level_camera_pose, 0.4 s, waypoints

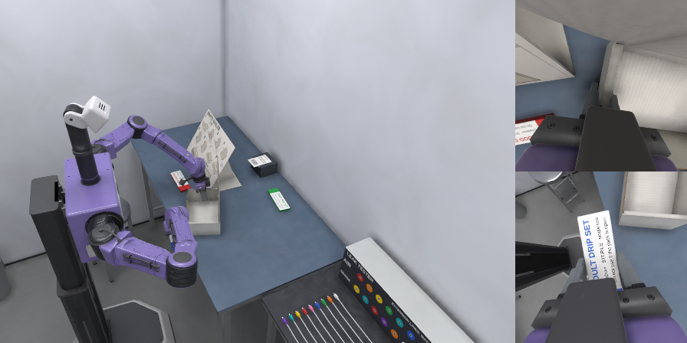R -297 1278 1204, -17 88 44, 93 0 36, 56. L -213 1397 1573, 17 99 1, 9 0 -100, 14. Base. Camera 2222, 3 61 79, 100 -4 0
R426820551483588544593500536056 L447849643517599501509500400014 B500500500

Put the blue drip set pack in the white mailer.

R426820551483588544593500536054 L459849621516599505528500404012
